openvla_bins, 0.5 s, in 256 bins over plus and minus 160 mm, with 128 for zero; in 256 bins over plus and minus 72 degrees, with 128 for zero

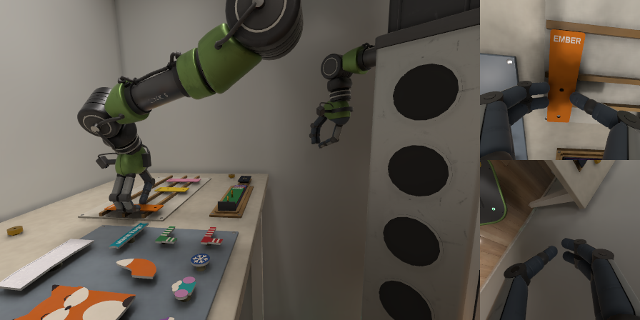R 267 -62 816, -28 77 57, -51 -63 59, 6, tips 0 -13 146, 12 11 147, -12 11 147. L -243 115 580, 3 98 17, 17 -18 97, 27, tips 0 22 129, 12 -22 130, -12 -22 130. Base. Camera 218, -3 -99 -17

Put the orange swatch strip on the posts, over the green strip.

128 128 128 128 128 128 12 128 128 128 128 128 128 128 128 128 172 102 134 129 168 135 25 128 126 127 128 131 127 128 129 128 128 128 128
